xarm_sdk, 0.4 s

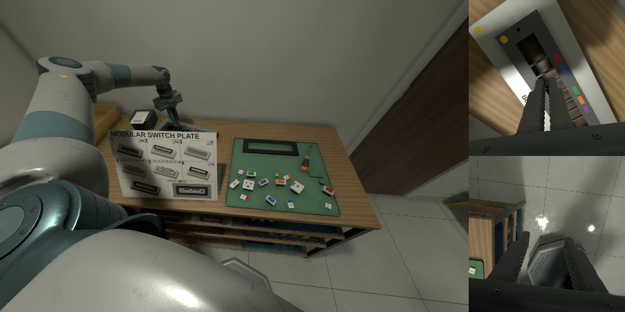R 404 -499 244, 0 0 -100, -94 -34 0, 55. L 612 649 99, -1 -1 -100, 96 -26 0, 8. Base. Head 27 50. Camera 123 35 669, 57 29 -77, 45 -89 0
right.set_servo_cartesian([403.9, -499.4, 244.1, 179.7, 0.1, -70.1])
right.set_gripper_position(364)
left.set_servo_cartesian([612.4, 648.6, 98.6, -179.8, 0.6, 74.7])
left.set_gripper_position(50)
base.move(0.0, 0.0, 0.0)
head.move(27.0, 49.9)

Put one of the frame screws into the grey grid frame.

right.set_servo_cartesian([404.1, -499.4, 244.0, 179.7, 0.2, -70.1])
left.set_servo_cartesian([603.4, 744.4, 80.0, -180.0, -0.2, 93.9])
left.set_gripper_position(0)
base.move(0.0, 0.1, 0.0)
